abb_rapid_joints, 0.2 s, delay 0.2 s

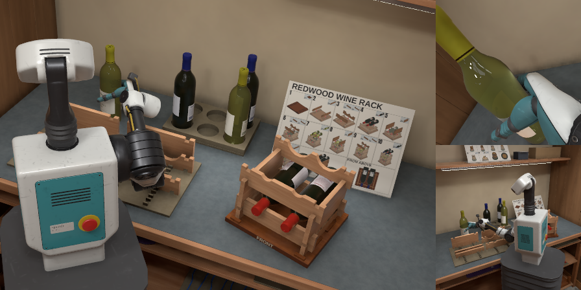R joints 38 13 71 44 -39 44, 731 -239 119, 53 77 -35, 83 -56 0, 96, tips 15 -11 123, 21 105 124, 4 105 125, -13 106 121, -28 104 102. Torso joints 326. Base. Camera -1013 93 1262, 72 -33 -61, -34 -94 10
MoveAbsJ [38.1,12.5,71.1,44.1,-38.9,43.6], vmax, fine, tool0;
g_MoveTo 96.0;
Set_thumb [14.8,-11.1,123.3];
Set_index [20.9,105.1,124.4];
Set_middle [4.0,104.9,125.1];
Set_ring [-12.7,105.8,121.3];
Set_little [-28.1,104.0,102.4];
Set_torso [326.2];
Set_base [0.0,0.0,0.0];

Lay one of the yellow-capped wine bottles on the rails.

MoveAbsJ [38.1,12.5,71.1,44.0,-38.9,43.6], vmax, fine, tool0;
g_MoveTo 82.5;
Set_thumb [15.0,0.0,124.4];
Set_index [20.8,93.9,125.4];
Set_middle [4.0,96.2,125.1];
Set_ring [-12.6,95.2,121.3];
Set_little [-28.2,99.0,105.6];
Set_base [0.0,0.1,0.0];
